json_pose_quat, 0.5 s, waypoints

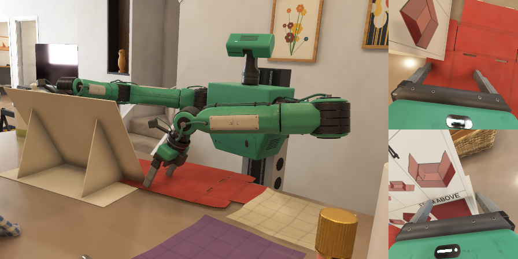R 821 -262 1041, 63 43 -65, 31 -90 -29, 110. L 619 92 940, 14 -41 -90, -96 -30 -1, 109. Base. Camera 1220 814 1286, -70 -68 -20, -70 71 6
{"right": {"position": [0.821, -0.262, 1.041], "rotation": [0.198, -0.904, -0.092, -0.369], "gripper": 0.110}, "left": {"position": [0.619, 0.092, 0.940], "rotation": [0.126, 0.785, -0.580, 0.180], "gripper": 0.109}, "base": [0.000, 0.000, 0.000]}

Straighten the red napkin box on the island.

{"right": {"position": [0.820, -0.262, 1.042]}, "left": {"position": [0.616, 0.092, 0.934], "rotation": [0.120, 0.786, -0.582, 0.173], "gripper": 0.110}}
